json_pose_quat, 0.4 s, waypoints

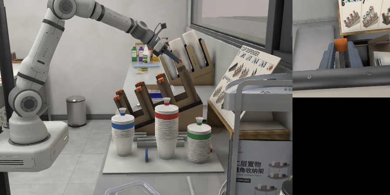R 673 313 342, 79 3 -62, 4 -100 0, 23. Camera 602 -1214 573, -5 96 -26, 100 5 -1
{"arm": {"position": [0.673, 0.313, 0.342], "rotation": [0.006, -0.900, -0.018, -0.436], "gripper": 0.023}}

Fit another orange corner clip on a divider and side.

{"arm": {"position": [0.674, 0.313, 0.329], "gripper": 0.000}}
